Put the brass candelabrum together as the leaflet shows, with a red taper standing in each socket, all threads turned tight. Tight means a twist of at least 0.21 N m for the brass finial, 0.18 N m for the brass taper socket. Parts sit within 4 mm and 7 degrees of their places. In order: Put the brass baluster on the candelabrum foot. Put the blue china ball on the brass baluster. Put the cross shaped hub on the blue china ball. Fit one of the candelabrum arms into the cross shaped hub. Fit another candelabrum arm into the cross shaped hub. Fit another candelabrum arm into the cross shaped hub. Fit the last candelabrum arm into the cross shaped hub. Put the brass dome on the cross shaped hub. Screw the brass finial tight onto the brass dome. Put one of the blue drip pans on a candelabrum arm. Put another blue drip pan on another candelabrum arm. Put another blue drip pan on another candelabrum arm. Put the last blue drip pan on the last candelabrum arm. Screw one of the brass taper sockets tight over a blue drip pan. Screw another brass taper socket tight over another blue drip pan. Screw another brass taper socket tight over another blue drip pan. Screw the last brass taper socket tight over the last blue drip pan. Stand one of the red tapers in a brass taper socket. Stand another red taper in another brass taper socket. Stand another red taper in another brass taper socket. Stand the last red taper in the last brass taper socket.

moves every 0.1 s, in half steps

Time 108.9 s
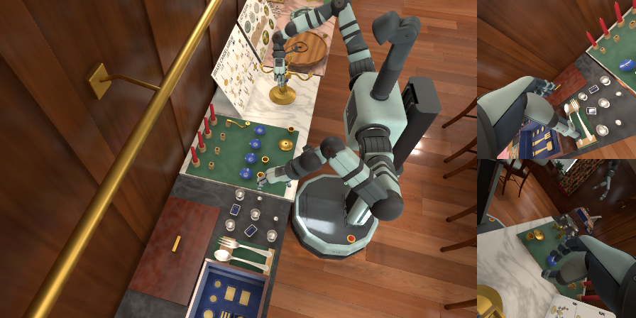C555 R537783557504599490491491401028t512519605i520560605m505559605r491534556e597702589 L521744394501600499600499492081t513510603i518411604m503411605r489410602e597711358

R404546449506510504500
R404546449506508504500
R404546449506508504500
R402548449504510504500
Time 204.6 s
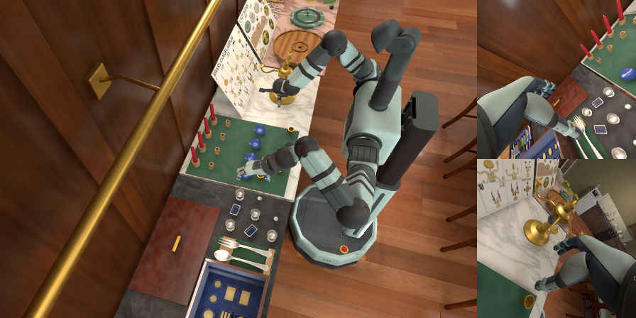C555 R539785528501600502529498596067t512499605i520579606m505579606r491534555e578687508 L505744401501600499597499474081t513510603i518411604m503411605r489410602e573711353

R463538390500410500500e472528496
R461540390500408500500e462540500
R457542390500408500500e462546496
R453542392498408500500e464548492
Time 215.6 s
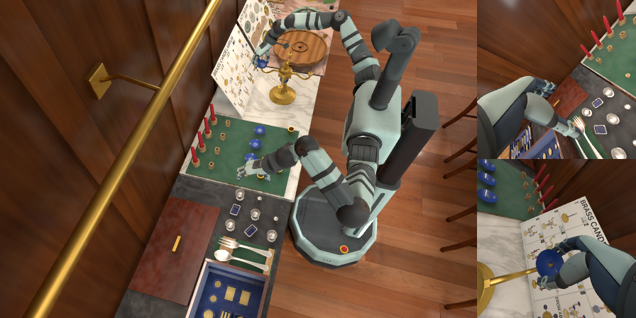C555 R517782594501600497408500460053t512506605i520572606m505570605r491535552e602714582 L505744401501600499597499474081t513510603i518411604m503411605r489410602e573712353

Rt500499500i500502500m500502500
Rt500498500m500502500
Rt500496500i500503500m500504500
Rt500495500i500505500m500507500r500500501
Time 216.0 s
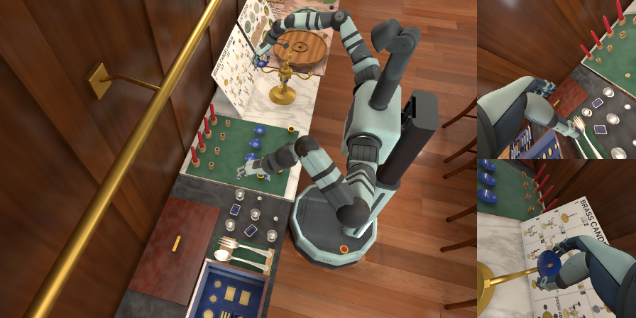C555 R517782594501600498408500460059t512503605i520575606m505573605r491535552e602714582 L505744401501600499597499474081t513510603i518411604m503411605r489410602e573712353

Rm500507500r500499502
Rr500499503
hold
Rr500500502
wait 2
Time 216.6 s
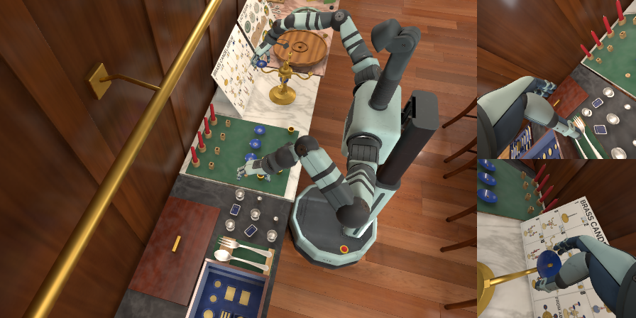C555 R517782594501600498408500460067t512500605i520578606m505579605r491534555e602714582 L505744401501600499597499474081t513510603i518411604m503411605r489410602e573712353

R502488498
R500476500
R494466504
R486464510
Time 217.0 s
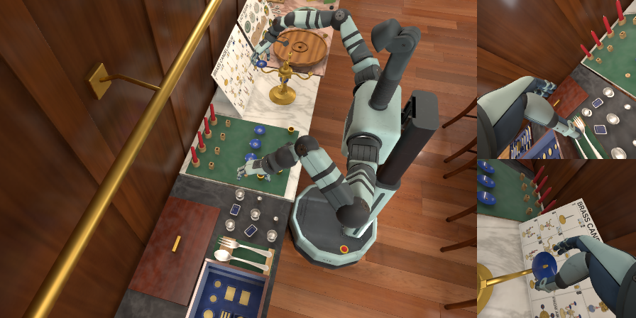C555 R516778594501600498408500460067t512500605i520578606m505579605r491534555e602712581 L505744401501600499597499474081t513510603i518411604m503411605r489410602e573712353

R470470522
R458478530
R462490526
R474496518
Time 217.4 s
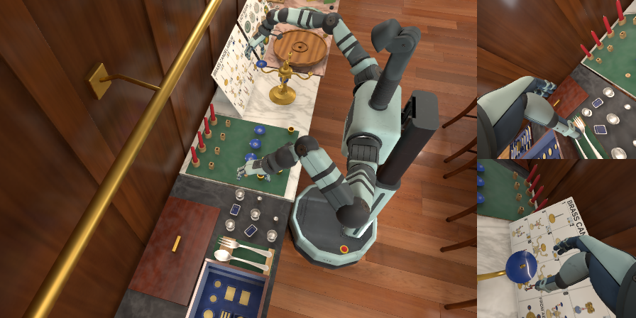C555 R508774599501600497408500460067t512500605i520578606m505579605r491534555e591715577 L505744401501600499597499474081t513510603i518411604m503411605r489410602e573711353

R490496508
hold
hold
hold
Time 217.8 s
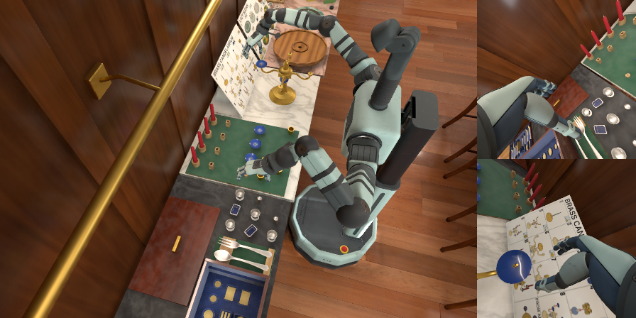C555 R506773600501600497408500460067t512500605i520578606m505579605r491534555e589716576 L505744401501600499597499474081t513510603i518411604m503411605r489410602e573712353

R502500500
hold
B496500497
B483500490
